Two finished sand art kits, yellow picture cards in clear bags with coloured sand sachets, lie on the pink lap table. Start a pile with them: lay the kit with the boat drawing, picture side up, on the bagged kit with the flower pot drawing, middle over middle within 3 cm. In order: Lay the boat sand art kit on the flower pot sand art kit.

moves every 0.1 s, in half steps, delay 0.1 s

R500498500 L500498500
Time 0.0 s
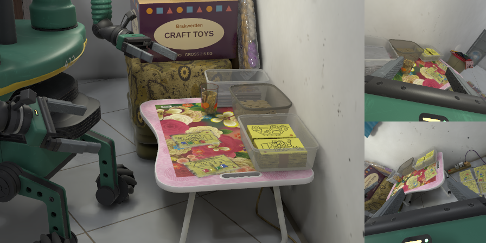C524 R449645560580535549535538415110e368548520 L487647701576518437440482422110e429556748

R506498506498498502500
R517496513496496504500
R536496526493492511500
R559496538487486515500
R574500549483484517500
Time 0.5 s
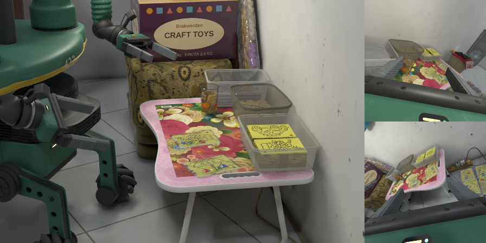C524 R455645564576541551537537415110e372546521 L487647701576518437440482422110e429557748

R578506555481486517500
R580512555479488517500
R580516555479488517500
R580520551479490515500
R580524551479492513500
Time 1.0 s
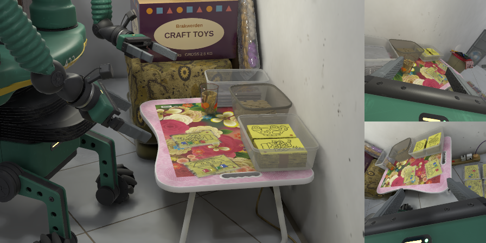C524 R476649578561561551543529415110e395541527 L487647701576518437440482422110e429556748

R579528549477494514500
R577534547477494514500
R575538545477496514500
R575542543477498512500
R575546541475500512500 L498496500
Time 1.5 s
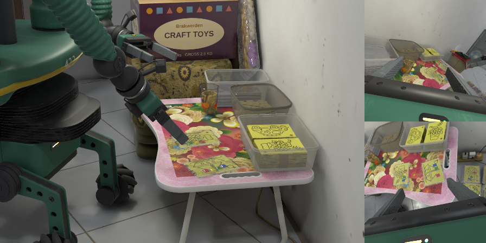C524 R497659592549577541546518413110e420544538 L488647701576519437440482422110e429556748

R573552535473500512500
R566554530475502512500
R558554524477504510500
R543542515480504507500
R526528506486504505500
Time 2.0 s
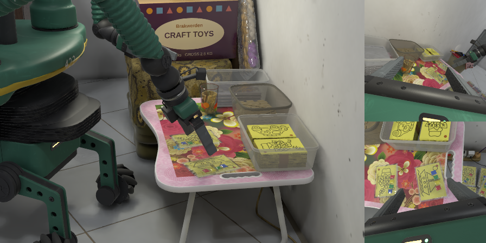C524 R514673601540589524545504411110e441551560 L487647701576519437440482422110e429556748

R514514499492504503500
R506504500
R500498498498500498500
hold
hold
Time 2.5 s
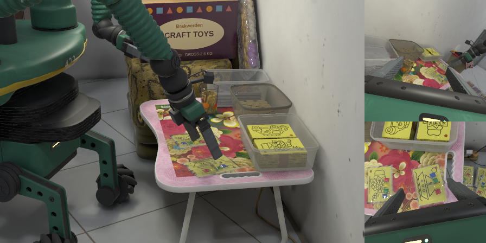C524 R517676602539590519543500410110e445555567 L487647701576518437440482422110e429556748

hold
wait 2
R500494498
hold
hold
R502498500
